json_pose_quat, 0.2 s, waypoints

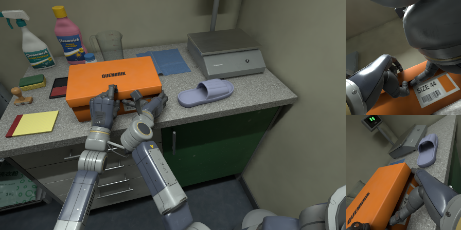R 665 -41 64, 91 32 -25, 30 -95 -13, 96, tips 17 -28 114, 21 121 114, 4 121 116, -13 122 112, -28 117 92. L 643 46 108, 92 -36 -16, -15 6 -99, 19, tips 14 -22 109, 17 -67 108, 6 -45 63, -10 -42 56, -22 -42 51. Camera 112 -19 523, 67 -17 -72, -24 -97 0
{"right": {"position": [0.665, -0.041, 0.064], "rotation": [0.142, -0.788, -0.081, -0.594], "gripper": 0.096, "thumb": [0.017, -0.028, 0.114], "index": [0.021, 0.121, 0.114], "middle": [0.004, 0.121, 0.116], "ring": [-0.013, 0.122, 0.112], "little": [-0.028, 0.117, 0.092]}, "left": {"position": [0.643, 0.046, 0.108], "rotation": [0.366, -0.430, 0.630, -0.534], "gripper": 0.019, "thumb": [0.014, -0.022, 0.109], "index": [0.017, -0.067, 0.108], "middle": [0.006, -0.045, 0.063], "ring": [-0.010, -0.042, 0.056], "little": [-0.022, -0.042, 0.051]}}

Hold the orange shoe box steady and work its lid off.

{"right": {"position": [0.667, -0.038, 0.060], "rotation": [0.124, -0.790, -0.079, -0.595], "thumb": [0.015, -0.026, 0.114], "index": [0.021, 0.119, 0.116], "ring": [-0.013, 0.121, 0.112], "little": [-0.028, 0.118, 0.092]}, "left": {"position": [0.639, 0.040, 0.113], "rotation": [0.364, -0.427, 0.637, -0.528], "gripper": 0.004, "thumb": [0.019, -0.040, 0.100], "index": [0.020, -0.051, 0.100], "ring": [-0.011, -0.042, 0.056], "little": [-0.021, -0.041, 0.051]}}
